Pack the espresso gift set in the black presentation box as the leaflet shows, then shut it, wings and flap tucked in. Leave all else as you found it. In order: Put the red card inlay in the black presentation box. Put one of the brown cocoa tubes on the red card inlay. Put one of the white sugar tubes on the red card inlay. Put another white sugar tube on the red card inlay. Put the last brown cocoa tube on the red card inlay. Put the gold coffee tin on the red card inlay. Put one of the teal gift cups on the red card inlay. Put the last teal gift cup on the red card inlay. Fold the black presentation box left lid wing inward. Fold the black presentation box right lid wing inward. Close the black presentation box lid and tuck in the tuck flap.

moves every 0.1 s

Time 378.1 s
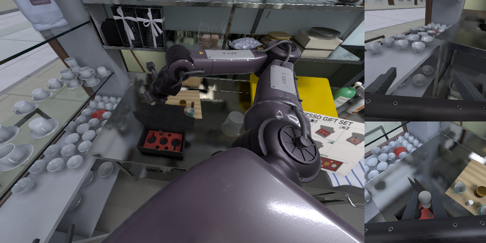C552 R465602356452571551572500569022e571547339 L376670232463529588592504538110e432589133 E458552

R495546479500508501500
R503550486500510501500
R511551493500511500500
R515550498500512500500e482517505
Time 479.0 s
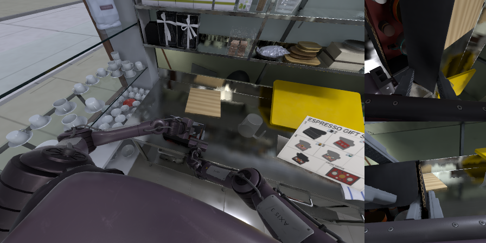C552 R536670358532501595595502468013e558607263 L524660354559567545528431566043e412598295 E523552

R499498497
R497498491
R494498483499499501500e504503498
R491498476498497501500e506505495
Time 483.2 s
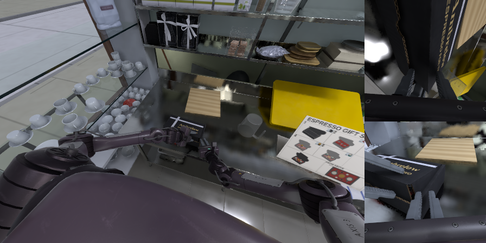C552 R536677345481540590598502519013e599599255 L522673349561568541533431565045e412601293 E523552

L497501491
L498506492e499499500
L498512493
L499516496
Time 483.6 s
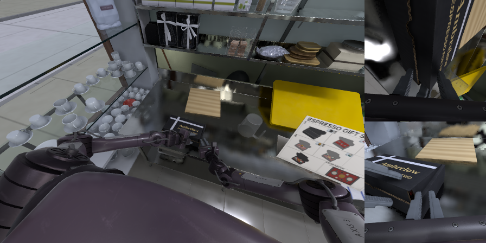C552 R536677345481540590598502519013e599599255 L521676346561567542532431564046e411601292 E523552

L500518497
L500515499
L500513499
L500510499
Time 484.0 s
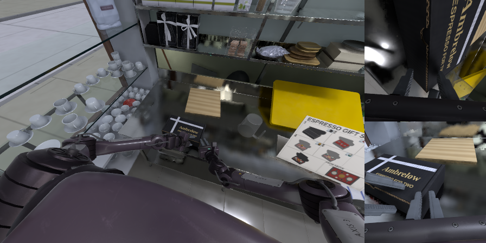C552 R536677345481540590598502519013e599599255 L520683346561567541532431565046e413604291 E523552

L501506499
hold
L500501499
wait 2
R503496497498500500540 L499494497500500500524
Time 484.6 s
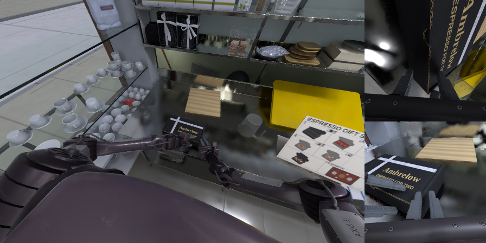C552 R536677345481540590598502519013e599599255 L521684346561567542532431564046e414604291 E523552

R507483495499499500540 L496485495
R515469492499498500540 L490470494500501500500
R523464484497497499540 L482461493501502500500
R529465476495495498540 L470464500503504500500
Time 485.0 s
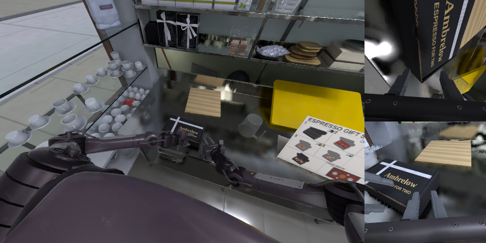C552 R542666341479543588598502522029e610589250 L515672343562567541533430564064e405597289 E523552

R533469471494493498540 L460474508504507499500
R534472472494493498527 L454481515504509499500
R531475475494494498500e528468463 L453486517504509499500
R523481481495495498500e518480468 L452487518504509498500
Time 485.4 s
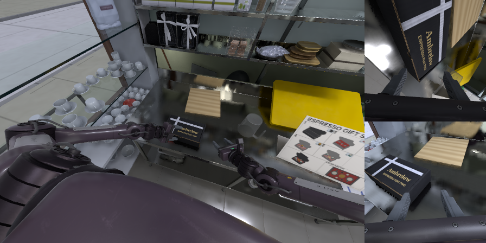C552 R557654330473551581595501531066e626573236 L496663349567564537540426555070e394579288 E523552

R515488487497497499500e510486480 L452487517505509498500
R508495493 L451487518505508499500
R502498498500499500500 L452487517504508499500
L454487517504508499500
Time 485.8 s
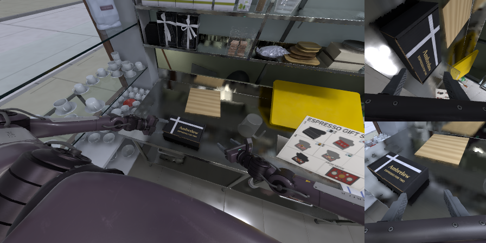C552 R561651327470554579594501534070e629570231 L474657357573560532545422544070e389566286 E523552

R501500499 L458488515504508499500
L469491510503506499500
L481494506502503499500
L491496502501502500500
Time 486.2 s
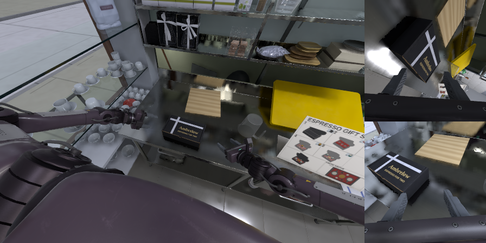C552 R561651326470554579594501534070e630570230 L460654362577558528547420536070e388562285 E523552

hold
hold
hold
hold
L501500498
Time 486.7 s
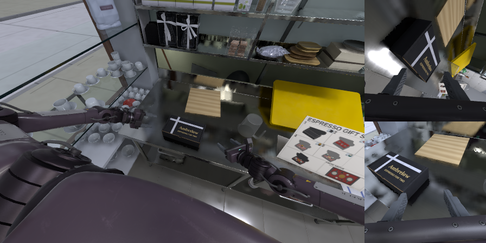C552 R561651326470554579594501534070e629570230 L459653362577558528548420536070e388562285 E523552

R501500500 L501501499
hold
hold
L501499499
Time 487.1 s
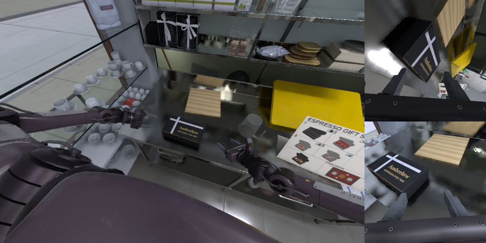C552 R561651327470554579594501534070e629570230 L459654363577558528548420536070e388562285 E523552

hold
hold
hold
hold
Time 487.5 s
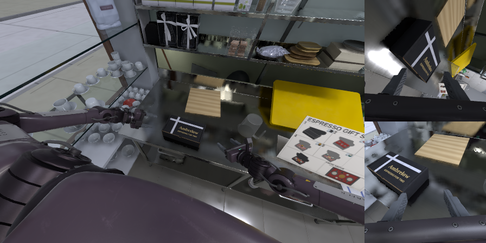C552 R561651327470554579594501534070e629570231 L459654363577558528548420536070e388562285 E523552

hold
hold
hold
hold
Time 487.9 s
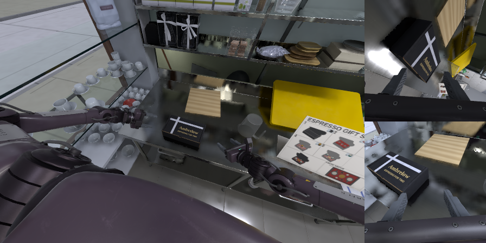C552 R561651327470554579594501534070e629570231 L459654363577558528548420536070e388562285 E523552

done
